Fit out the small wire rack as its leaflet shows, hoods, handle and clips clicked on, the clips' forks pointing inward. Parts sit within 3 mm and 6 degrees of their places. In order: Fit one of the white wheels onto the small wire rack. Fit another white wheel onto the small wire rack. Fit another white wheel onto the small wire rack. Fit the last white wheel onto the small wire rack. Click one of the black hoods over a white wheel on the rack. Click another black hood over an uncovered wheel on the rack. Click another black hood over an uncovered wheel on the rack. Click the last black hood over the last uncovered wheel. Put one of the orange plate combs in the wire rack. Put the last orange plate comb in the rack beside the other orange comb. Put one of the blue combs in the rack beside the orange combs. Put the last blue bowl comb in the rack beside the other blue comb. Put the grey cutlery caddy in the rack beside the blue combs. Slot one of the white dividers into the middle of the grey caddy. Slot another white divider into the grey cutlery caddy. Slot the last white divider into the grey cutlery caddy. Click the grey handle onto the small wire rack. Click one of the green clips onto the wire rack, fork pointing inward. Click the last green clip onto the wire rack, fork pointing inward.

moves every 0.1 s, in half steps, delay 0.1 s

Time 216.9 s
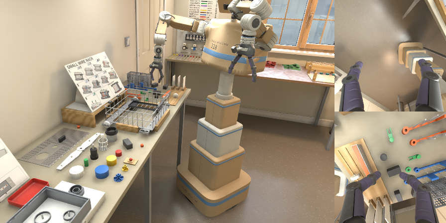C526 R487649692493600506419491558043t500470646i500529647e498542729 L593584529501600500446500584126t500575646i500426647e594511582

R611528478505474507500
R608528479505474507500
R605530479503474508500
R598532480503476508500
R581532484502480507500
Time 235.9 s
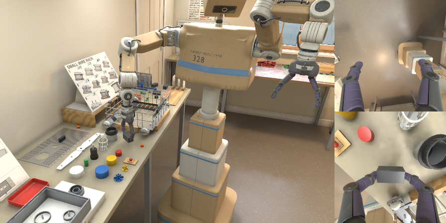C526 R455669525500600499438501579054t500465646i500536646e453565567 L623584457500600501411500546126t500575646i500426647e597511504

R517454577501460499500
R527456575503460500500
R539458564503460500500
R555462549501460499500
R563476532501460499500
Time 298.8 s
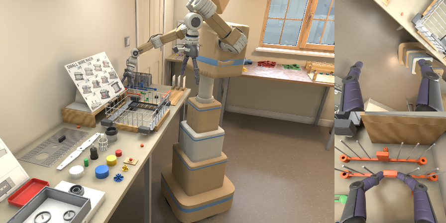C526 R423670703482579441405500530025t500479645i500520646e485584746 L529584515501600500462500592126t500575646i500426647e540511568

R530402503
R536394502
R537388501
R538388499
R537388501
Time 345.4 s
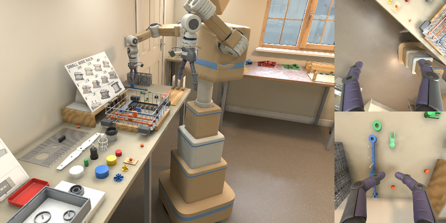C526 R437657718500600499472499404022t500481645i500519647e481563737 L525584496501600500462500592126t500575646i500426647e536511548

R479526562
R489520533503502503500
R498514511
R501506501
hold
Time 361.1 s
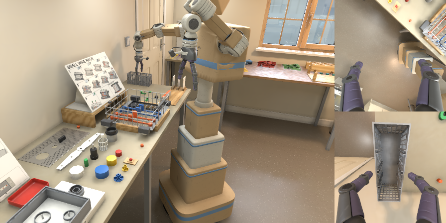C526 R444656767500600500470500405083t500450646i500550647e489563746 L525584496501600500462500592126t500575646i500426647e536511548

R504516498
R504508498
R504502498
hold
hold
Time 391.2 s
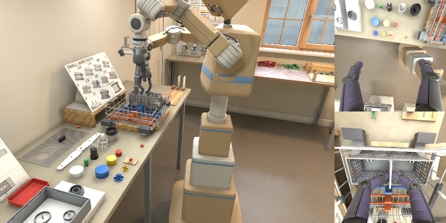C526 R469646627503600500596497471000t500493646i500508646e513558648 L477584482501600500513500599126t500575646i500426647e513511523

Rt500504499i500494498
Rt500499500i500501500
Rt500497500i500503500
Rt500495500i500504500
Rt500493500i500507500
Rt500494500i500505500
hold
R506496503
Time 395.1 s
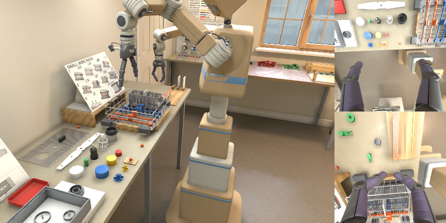C526 R492638667502600499591498459015t500484646i500515647e539551683 L463584499501600500530500595126t500575646i500426647e505511533

R558504600501494501500
R558504600501494501500
R558504600
R556504599500496500500
R556504599500494500500
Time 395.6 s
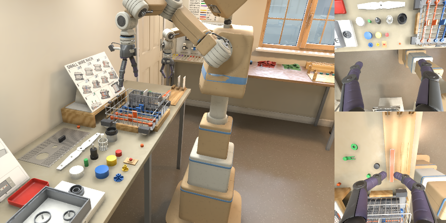C526 R506640693501600499593499463015t500484646i500515647e555551700 L463584499501600500530500595126t500575646i500426647e505511533

R555504598501494501500
R555504598501494501500
R556504599501494501500
R556506596
R550512585503496500500
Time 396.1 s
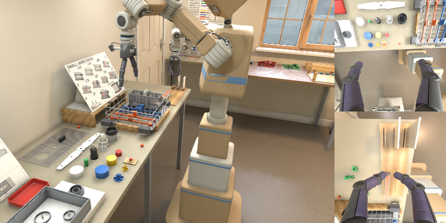C526 R520642719500600499595500468015t500484646i500515647e569552708 L463584499501600500530500595126t500575646i500426647e505511533

R541516569503496500500
R528516547
R514514523501498501500
R506510505
R504504498
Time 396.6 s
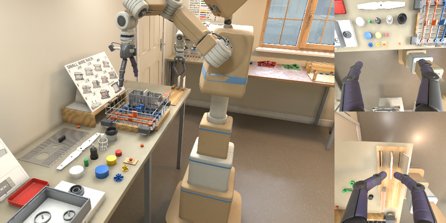C526 R529647736500600499596500471015t500484646i500515647e572555709 L463584499501600500530500595126t500575646i500426647e505511532

hold
hold
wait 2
R504500498
R508506500
R510514501501502499500
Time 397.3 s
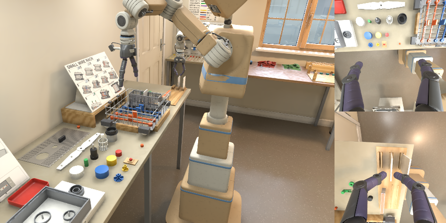C526 R530648736500600500596500471015t500484646i500515647e572556709 L463584499501600500530500595126t500575646i500426647e505511533

R506520500
R503520497
R501514496
R503508497
hold
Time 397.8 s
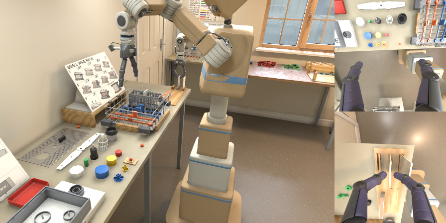C526 R531653737501600500595499470015t500484646i500515647e571559709 L463584499501600500530500595126t500575646i500426647e505511533

hold
hold
Rt500504500i500495500
hold
Rt500504500i500495500
Rt500504500i500495500
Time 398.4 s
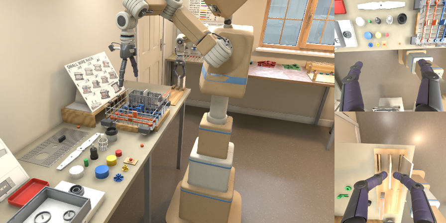C526 R531654737500600500595500470010t500486646i500513647e571559709 L463584499501600500530500595126t500575646i500426647e505511533

Rt500504500i500495500
Rt500504500i500495500
Ri500498500
Rt500503498i500494497
Rt500507496i500488494
Rt500510495i500484491
hold
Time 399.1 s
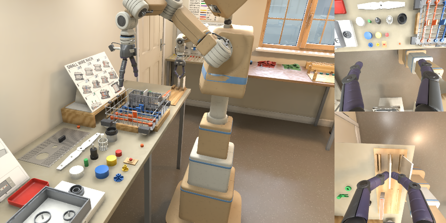C526 R531654737501600500595500470000t500491645i500507646e571559709 L463584499501600500530500595126t500575646i500426647e505511533

hold
R503488494i500485493
R501474496
R501452493
R498430485
R488424462
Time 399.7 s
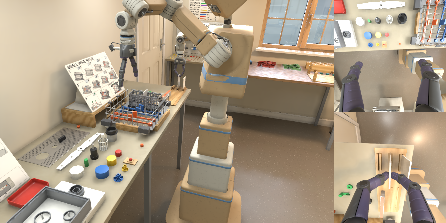C526 R530649736500600500595500470000t500491645i500507646e572557710 L463584499501600500530500595126t500575646i500426647e505511533

R475438429
R464456406
R459468393
R457472389
R459474390
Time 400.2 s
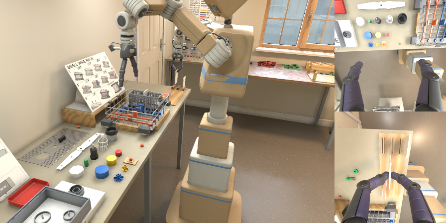C526 R523636719500600501595500470000t500491645i500507646e573550710 L463584499501600500530500595126t500575646i500426647e505511532

R457474392
R457474392
R459472390
R460472392
R457472389
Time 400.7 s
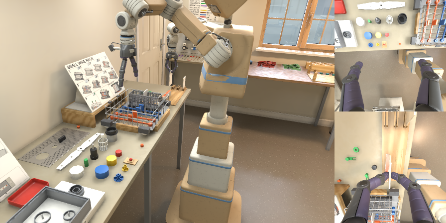C526 R511630692500600501595500470000t500491645i500507646e561548703 L463584499500600500530500595126t500575646i500426647e505511533

R457474392
R457474392
R459474393
R460474395
R459472396
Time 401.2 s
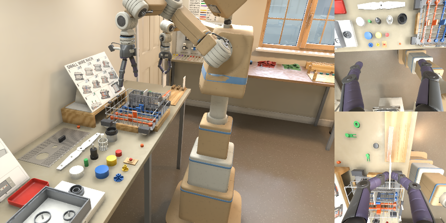C526 R499623664500600501595500470000t500491645i500507646e544544689 L463584499500600500530500595126t500575646i500426647e505511533

R459472396
R459474396
R459474396
R460476397
R467490411
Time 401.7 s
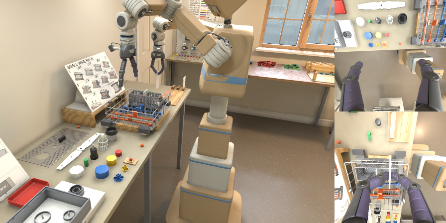C526 R488617636501600501595500470000t500491645i500507646e531539664 L463584499500600500530500595126t500575646i500426647e505511533

R477512436
R488526465
R498524487
R503516500
R503506503
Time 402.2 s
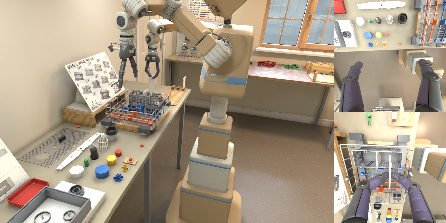C526 R481620621501600501595499470000t500491645i500507646e527541647 L463584499501600500530500595126t500575646i500426647e505511533

R504502501
hold
hold
hold
hold
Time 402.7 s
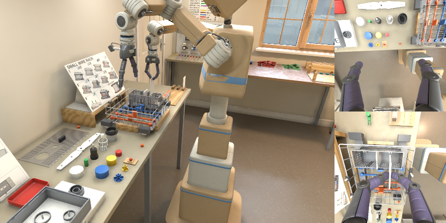C526 R481621621500600500595500470000t500491645i500507646e526542647 L463584499501600500530500595126t500575646i500426647e505511533

hold
R507498504
R507500507
R508500509
R508500509
R509502508
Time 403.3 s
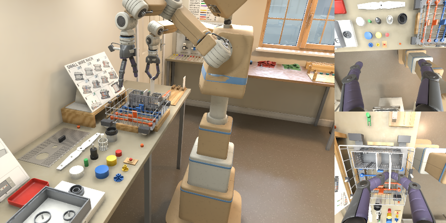C526 R482622622500600500595500470000t500491645i500507646e527542649 L463584499501600500530500595126t500575646i500426647e505511533

R507506504499500501500
R506504503
hold
R504498501
hold
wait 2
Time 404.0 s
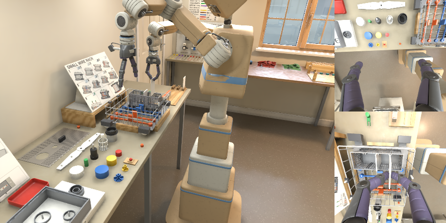C526 R482623623500600500595500470000t500491645i500507646e527543651 L463584499501600500530500595126t500575646i500426647e505511533

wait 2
R506500503
R506504503
R504506501
R504508501
R504508501
R504508501
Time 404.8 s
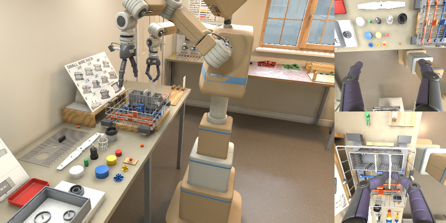C526 R482625623500600500595500470000t500491645i500507646e526544651 L463584499501600500530500595126t500575646i500426647e505511533

hold
hold
R506498503
hold
hold
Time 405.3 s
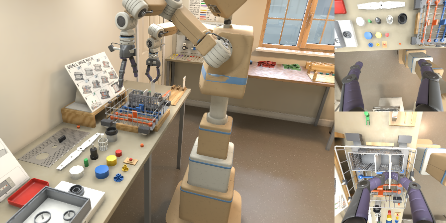C526 R482626623500600500595500470000t500491645i500507646e526544651 L463584499501600500530500595126t500575646i500426647e505511533

R504504501
R504514501
R503530500501500499500
R501544501
R503554500
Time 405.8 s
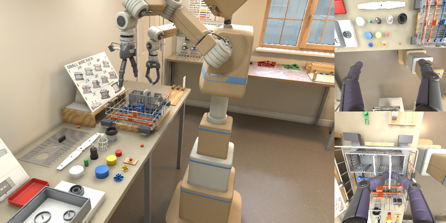C526 R482631623501600500595500470000t500491645i500507646e526547650 L463584499501600500530500595126t500575646i500426647e505511533

R504556501500500500500
R503550503
R503544503500500500500
R504532501
R504520501
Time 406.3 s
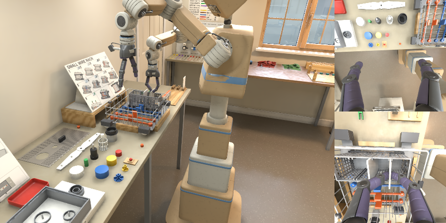C526 R482644623502600501595499470000t500491645i500507646e525555647 L463584499501600500530500595126t500575646i500426647e505511533

R504510501
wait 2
Rt500507497i500489495
Rt500502499i500496498
Rt500499500i500501500
Rt500497500i500503500
Rt500495500i500505500
Rt500493500i500508500
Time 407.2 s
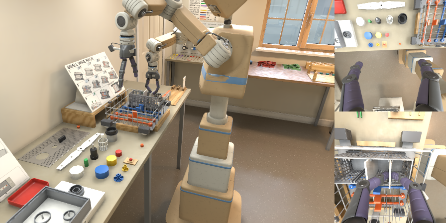C526 R482646623501600501595499470002t500490645i500508646e525558647 L463584499501600500530500595126t500575646i500426647e505511533

Rt500496500i500506500
hold
R504494501
R504484501t500500501
R504468504
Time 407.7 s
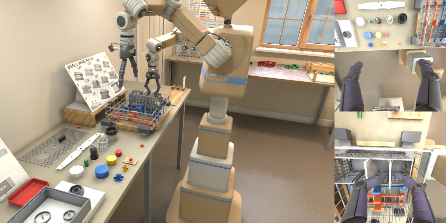C526 R482646623501600501595499470015t500484645i500515646e525558647 L463584499501600500530500595126t500575646i500426647e505511533

R509444511
R517426523
R530438548
R542458573
R552484592
